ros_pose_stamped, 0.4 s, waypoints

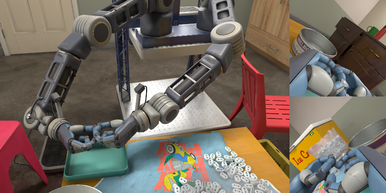R 725 -432 102, 18 98 0, 98 -18 0, 10, tips 16 23 91, 15 53 92, 5 38 53, -9 36 46. L 725 -443 118, -23 -97 -3, -97 23 10, 0, tips 16 -34 90, 16 -41 91, 6 -38 53, -8 -37 47. Camera 1205 -410 520, -83 18 -53, 22 98 -1
right_pose: {position: {x: 0.7247, y: -0.4322, z: 0.1018}, orientation: {x: -0.540, y: -0.454, z: -0.544, w: 0.454}}
right_gripper: {position: 0.0095}
right_thumb: {thumb_x: 0.0161, thumb_y: 0.0229, thumb_z: 0.0914}
right_index: {index_x: 0.0149, index_y: 0.0526, index_z: 0.0919}
right_middle: {middle_x: 0.0051, middle_y: 0.0376, middle_z: 0.0529}
right_ring: {ring_x: -0.0087, ring_y: 0.0360, ring_z: 0.0465}
left_pose: {position: {x: 0.7253, y: -0.4434, z: 0.1180}, orientation: {x: 0.474, y: -0.541, z: 0.403, w: 0.566}}
left_gripper: {position: 0.0000}
left_thumb: {thumb_x: 0.0159, thumb_y: -0.0340, thumb_z: 0.0905}
left_index: {index_x: 0.0162, index_y: -0.0414, index_z: 0.0910}
left_middle: {middle_x: 0.0056, middle_y: -0.0379, middle_z: 0.0530}
left_ring: {ring_x: -0.0084, ring_y: -0.0366, ring_z: 0.0471}

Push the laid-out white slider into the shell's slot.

right_pose: {position: {x: 0.7246, y: -0.4323, z: 0.1014}, orientation: {x: -0.541, y: -0.454, z: -0.544, w: 0.454}}
right_gripper: {position: 0.0000}
right_thumb: {thumb_x: 0.0161, thumb_y: 0.0311, thumb_z: 0.0874}
right_index: {index_x: 0.0159, index_y: 0.0456, index_z: 0.0890}
right_middle: {middle_x: 0.0051, middle_y: 0.0375, middle_z: 0.0521}
right_ring: {ring_x: -0.0087, ring_y: 0.0360, ring_z: 0.0464}
left_pose: {position: {x: 0.7260, y: -0.4407, z: 0.1179}, orientation: {x: 0.487, y: -0.524, z: 0.392, w: 0.578}}
left_gripper: {position: 0.0005}
left_thumb: {thumb_x: 0.0157, thumb_y: -0.0369, thumb_z: 0.0876}
left_index: {index_x: 0.0172, index_y: -0.0395, index_z: 0.0882}
left_middle: {middle_x: 0.0056, middle_y: -0.0379, middle_z: 0.0550}
left_ring: {ring_x: -0.0084, ring_y: -0.0356, ring_z: 0.0491}
